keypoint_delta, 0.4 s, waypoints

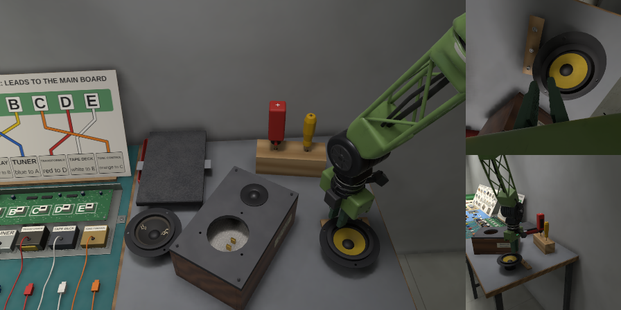R 227 769 513, 0 100 -1, 52 -1 -86, 17. Base. Camera 840, -2 72 69, 100 2 0

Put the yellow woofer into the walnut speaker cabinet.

R500521499501499501500499501 B500500500
